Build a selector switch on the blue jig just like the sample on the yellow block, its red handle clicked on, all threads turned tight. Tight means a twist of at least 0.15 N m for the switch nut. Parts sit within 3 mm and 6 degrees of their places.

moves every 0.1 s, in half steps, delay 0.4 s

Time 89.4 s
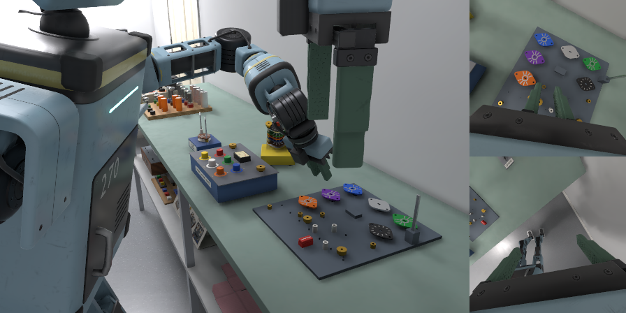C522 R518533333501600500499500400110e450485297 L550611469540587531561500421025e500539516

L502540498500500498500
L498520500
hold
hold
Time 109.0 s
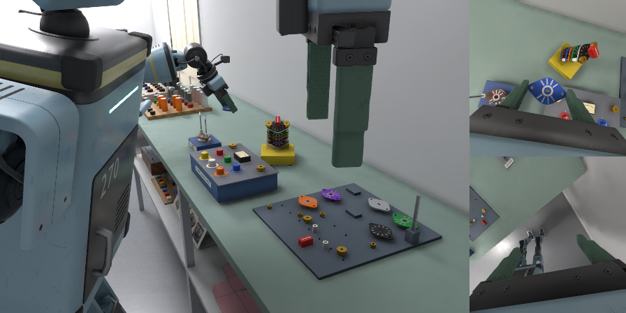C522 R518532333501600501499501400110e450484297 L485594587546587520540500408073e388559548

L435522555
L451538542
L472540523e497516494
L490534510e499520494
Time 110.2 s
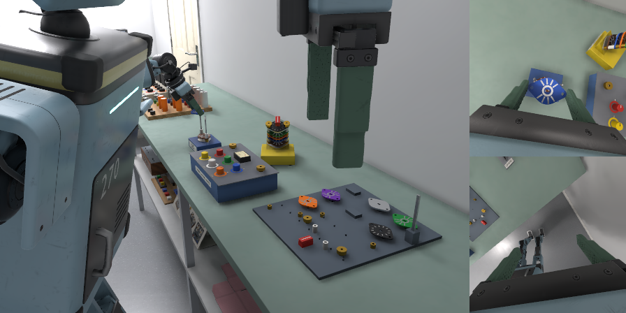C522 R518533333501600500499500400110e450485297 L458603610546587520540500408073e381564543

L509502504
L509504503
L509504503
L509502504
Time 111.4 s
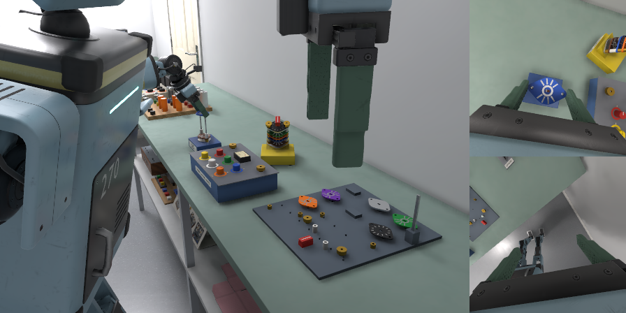C522 R518533333501600500499500400110e450485297 L463606611546587520540500408073e385563545

hold
L500512500
L500526500
L500540500e501518496
L500554500e506524497
L502552502
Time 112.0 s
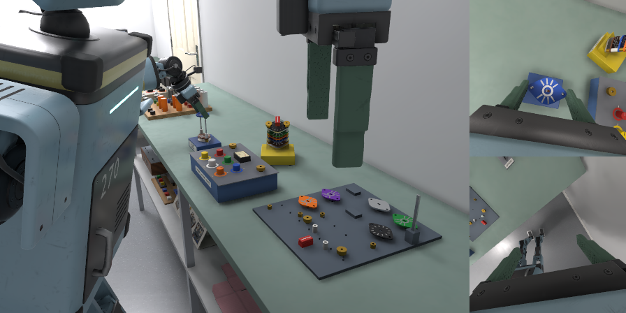C522 R518533333501600500499500400110e450485297 L463607612546587520540500408073e385564545

L500542500
L500528498
L500518500500500500510
L500510500
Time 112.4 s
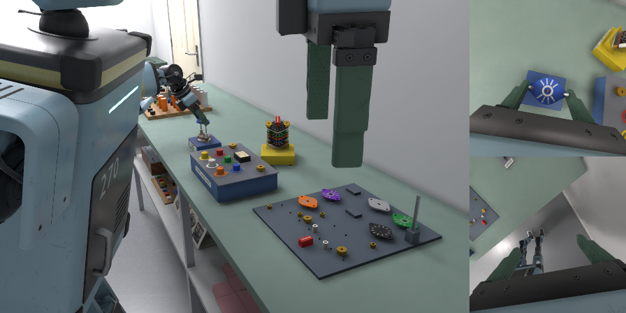C522 R518533333501600500499500400110e450485297 L463617612545587520540500408073e386567544

hold
hold
L500500500
hold
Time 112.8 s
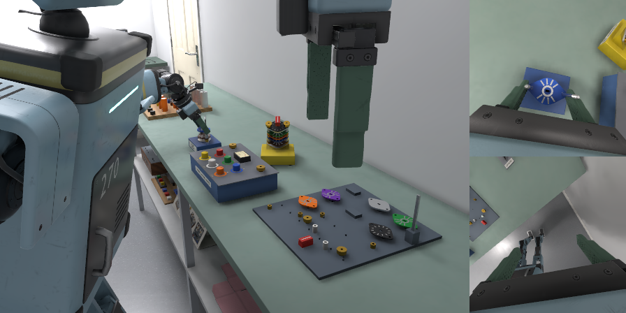C522 R518533333501600500499500400110e450485297 L462623611546587520540500408083e386568544

hold
L491486496
L482468491
L474446489e473490485
L475426486500500500460e473488485
L493412483500500500460
L516414477500500500460
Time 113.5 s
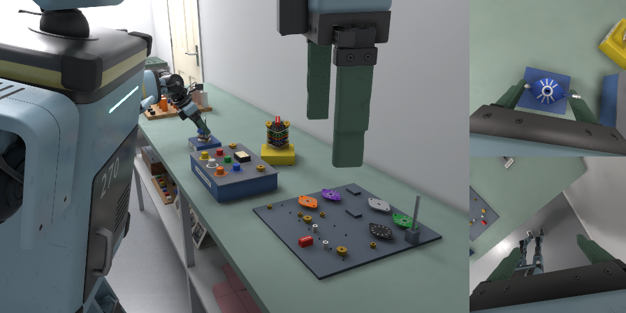C522 R518533333501600500499500400110e450485297 L461620611546587520540500408083e384567543

L544446453500500500460
L563482432498500500471e505498503
L572502424
L574506424
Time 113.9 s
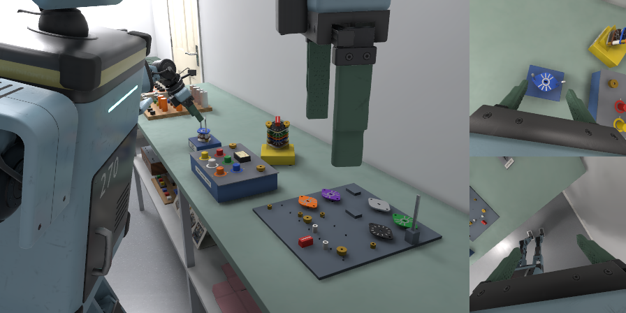C522 R518533333501600500499500400110e450484297 L458603607546587520540500408061e380562542

L573506422e519496515
L571508420e526498518
L571506422e535494522
L571508422e541492525
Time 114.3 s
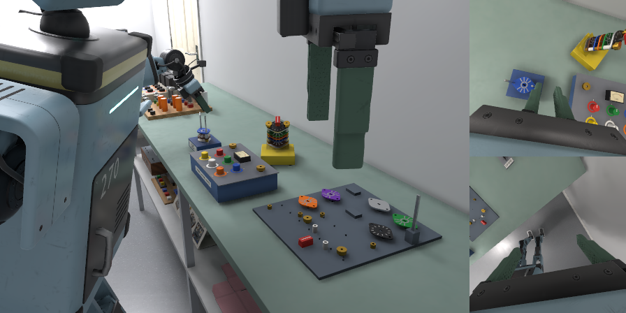C522 R518533333501600500499500400110e450485297 L472599593546587520540500408025e382561543

L571504422e550490528
L571506422e560488530
L569506420e564486529
L569506418e574480529
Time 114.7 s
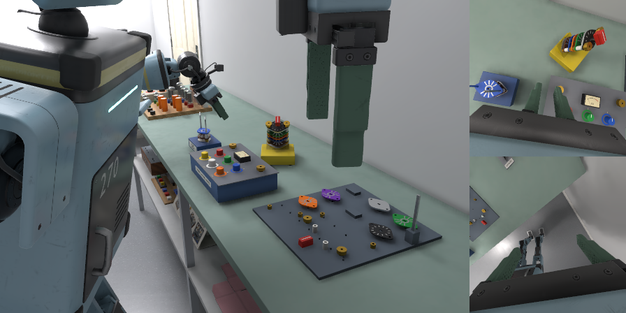C522 R518533333501600500499500400110e450485297 L488601575546587520540500408025e389559548

L566506417e580480526
L566504417
L562512416500500502500
L566502415
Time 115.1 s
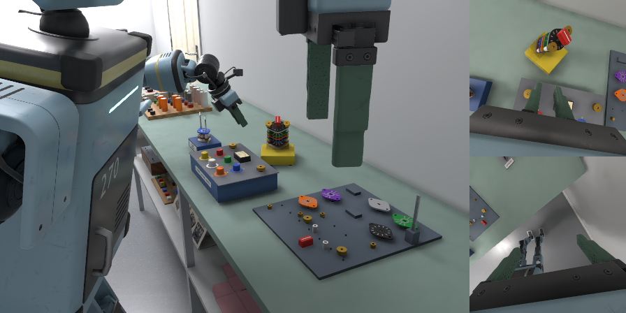C522 R518533333500600500499500400110e450485297 L503603557546587520540500408025e404556555

L560508414
L560506414
L559506412e615466485
L557506410e615464475
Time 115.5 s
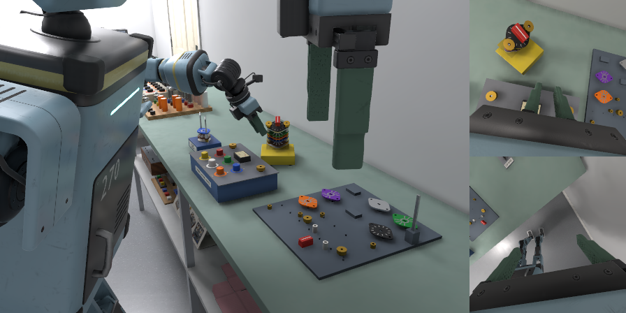C522 R518532333501600500499500400110e450485297 L518603538546587520540500408025e425550558

L555504409e610468468
L553508409e608478458
L553506409e603482451
L552506407e599486443
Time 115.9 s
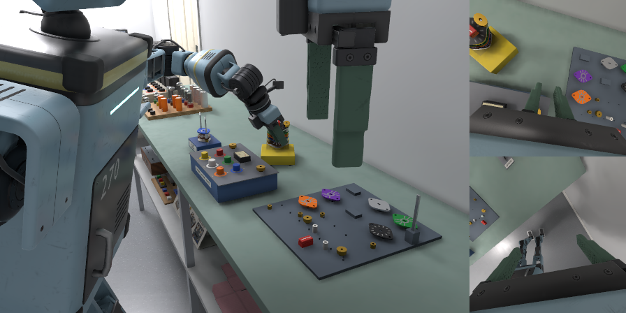C522 R518532333501600500499500400110e450484297 L531605519546587520540500408025e451542555

L550506406e594490436
L548506406e585494432
L548504406e580496425
L548506406e573500422
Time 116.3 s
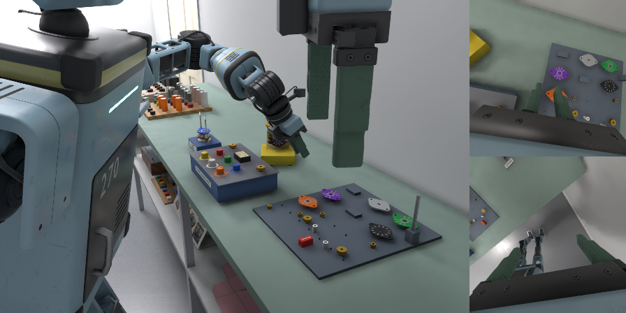C522 R518533333501600500499500400110e450485297 L542607498546587520540500408025e474538544

L548506406500502500500e567504419
L550504406e560504414
L548506406e553508411
L546510406e547514410
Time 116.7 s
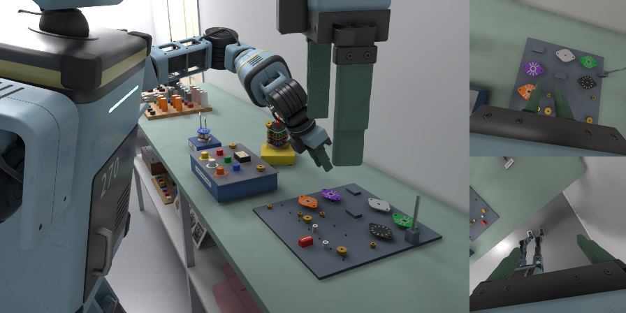C522 R518533333501600500499500400110e450484297 L553608477546587520540500408025e492537527

L543528413e541524411
L539548424e532534417
L527566448
L515574473
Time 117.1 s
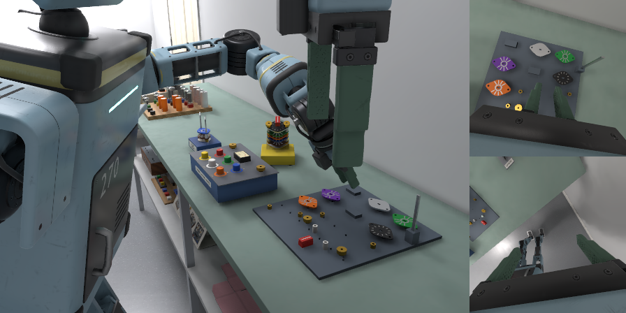C522 R518532333501600500499500400110e450484297 L564609456546587520539500408025e504539507

L506562491
L502540500
L500520502
hold
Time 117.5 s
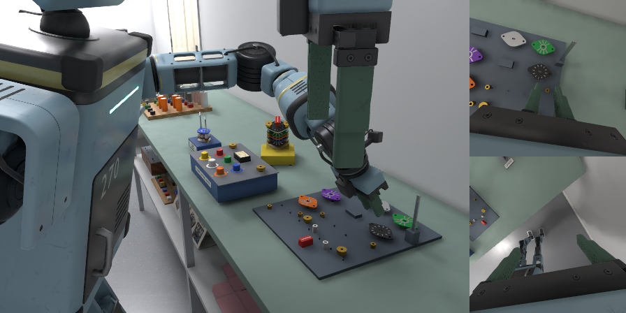C522 R518533333501600500499500400110e450485297 L571621441546587520539500408025e509548492

hold
L500510500
L500522500
L500530502
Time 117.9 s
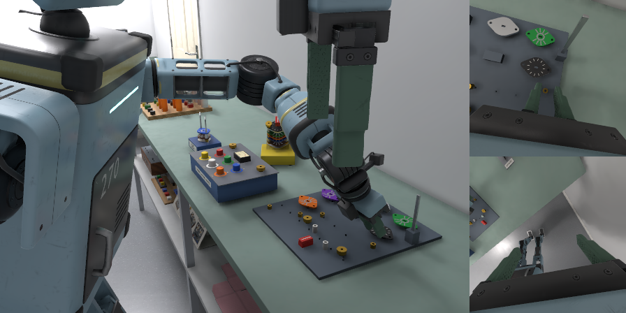C522 R518533333501600500499500400110e450485297 L572629441546587520539500408025e509552491

L500534502
L500530502
L500522500
L502510500
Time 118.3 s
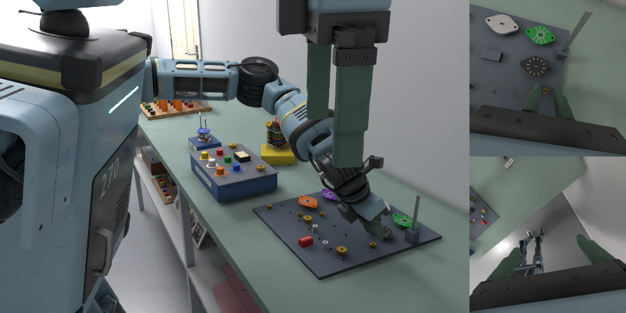C522 R518533333501600500499500400110e450485297 L571632441546587520539500408025e509554490

hold
hold
L500500500500500500483
hold
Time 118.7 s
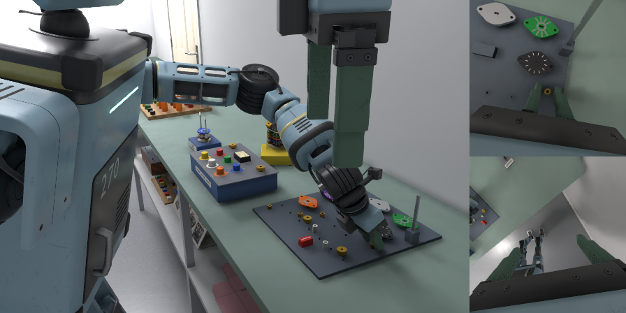C522 R518533333501600500499500400110e450485297 L572638441546587520539500408025e509557489

hold
hold
L498498498
L498490500
L500478500
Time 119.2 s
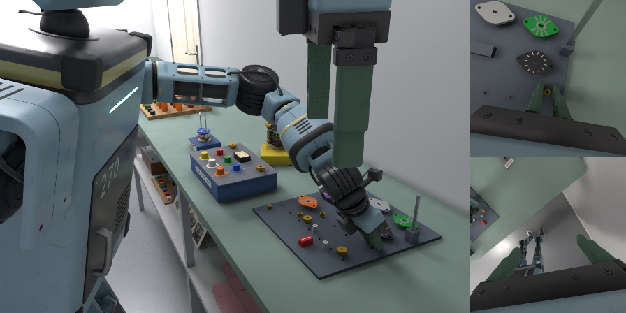C522 R518533333501600500499500400110e450485297 L572638441546587520539500408011e509558489

L502466500
L500460500e501470506
L500466502
L500476500
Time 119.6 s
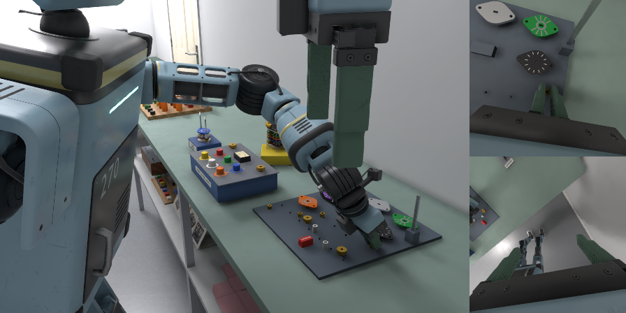C522 R518533333501600500499500400110e450485297 L571637441546587520539500408011e509556490

L498490500
L500496500
hold
hold
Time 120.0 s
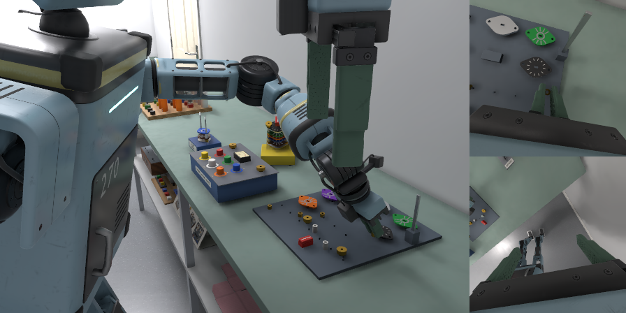C522 R518533333501600501499501400110e450485297 L572629441546586520539500408011e509551491

L500484500
L498464502
L494442513
L487430527
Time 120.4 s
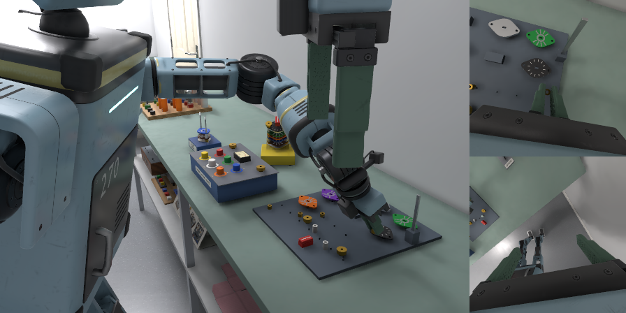C522 R518533333501600500499500400110e450485297 L572628441546587520539500408011e509551491

L474436549
L460454572
L455472587e461472588
L454486592e455478587
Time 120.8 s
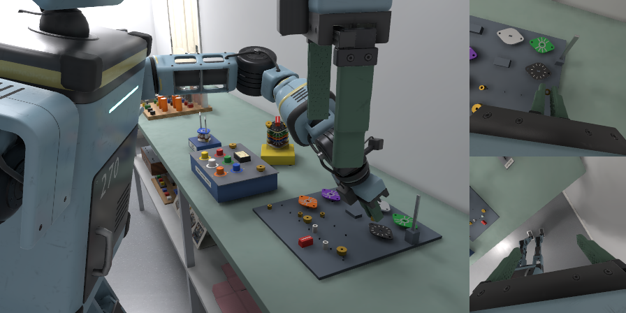C522 R518533333501600501499501400110e450485297 L570616444546586520539500408011e508544496

L452496594e449488587
L450496592
L452494592
L452494592
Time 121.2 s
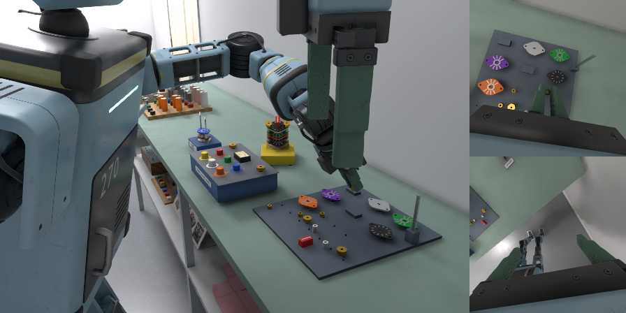C522 R518533333501600501499501400110e450484297 L561609462546586519539500408011e500538516

L450496592e422500573
L450494592e415500568
L450494592e408508564
L450494592e403514558
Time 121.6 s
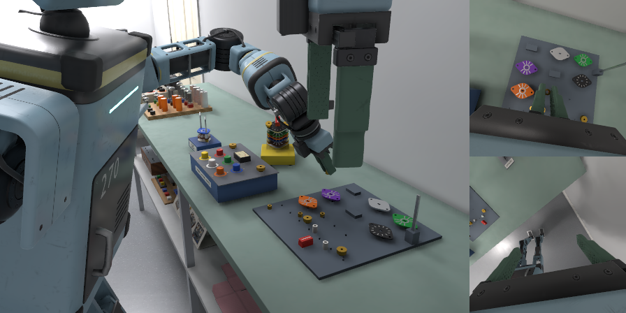C522 R518533333501600501499501400110e450485297 L550608483546587519539500408011e485538534

L449496591e396518553
L447496589e392524544
L447492589e390524534
L445496589
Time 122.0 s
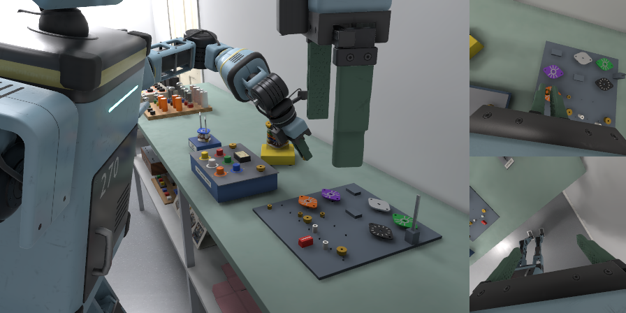C522 R518533333501600501499501400110e450485297 L539606504546587519539500408011e465539549

L445496587
L445492587
L443494588
L441494588
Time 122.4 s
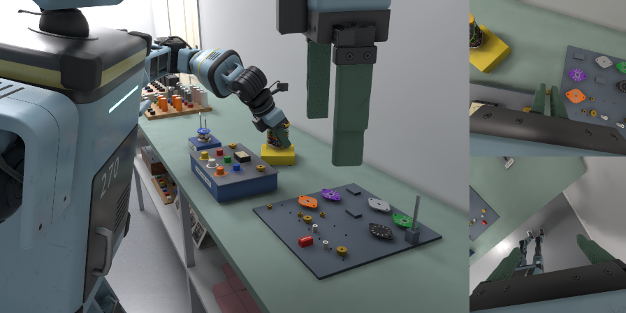C522 R518533333501600501499501400110e450485297 L527605523546587519539500408011e441545557

L440494586e408534484
L440494584
L440494584
L436496585
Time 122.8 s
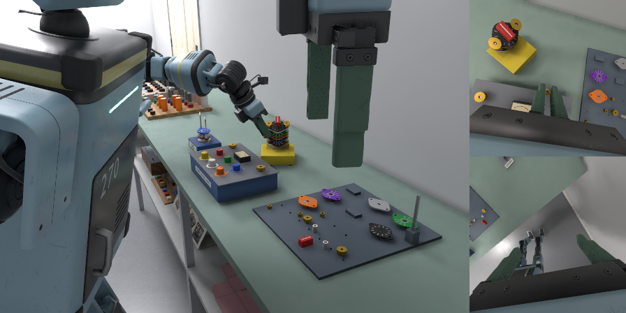C522 R518533333501600501499501400110e450485297 L514604543546587519539500408011e417552558

L438494584e436520473
L438494582e444518474
L435494581e455514476
L436492583e462510479
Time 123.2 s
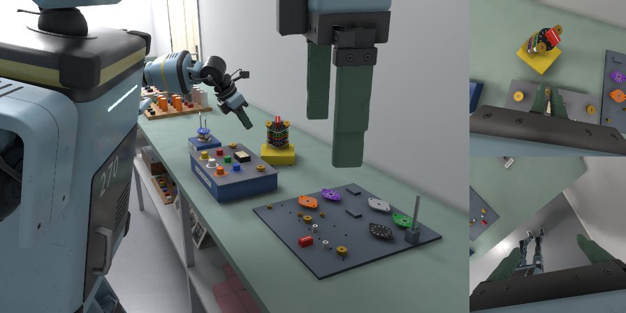C522 R518533333501600501499501400110e450484297 L501603562546587520539500408011e399557553

L436494583500500500500
L435494581
L435494581e484506489
L436494583
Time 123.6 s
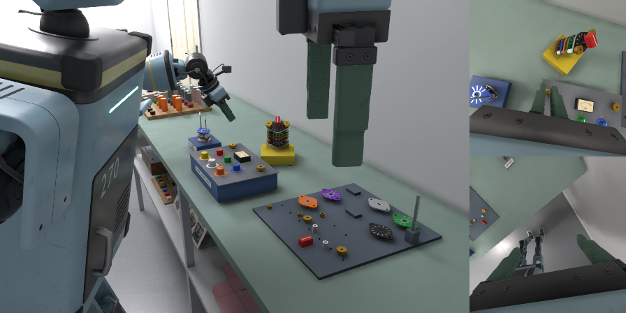C522 R518533333501600501499501400110e450485297 L487601581546587520539500408011e388561547

L436494583
L437496581
L442500574e509504504
L451504564
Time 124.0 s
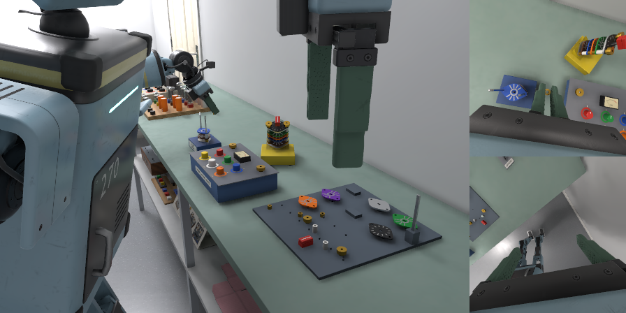C522 R518533333501600501499501400110e450485297 L472600599546587519539500408011e385562545

L469518540
L489526516
L497518505
hold
